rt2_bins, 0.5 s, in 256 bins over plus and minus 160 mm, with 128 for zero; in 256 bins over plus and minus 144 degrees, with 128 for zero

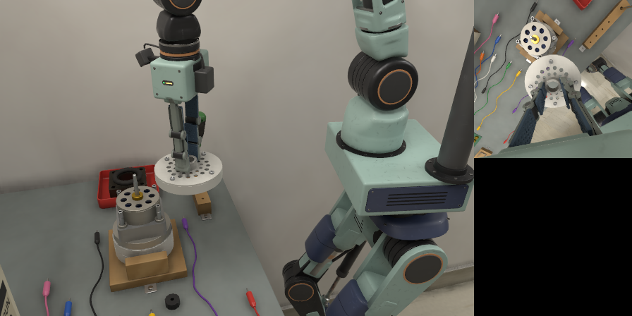R 426 139 258, 0 1 -100, -40 -92 -1, 32. Base. Camera 385 810 642, -6 -86 -51, -100 7 0

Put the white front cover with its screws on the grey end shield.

0 202 111 133 128 128 128 254 128 128 128
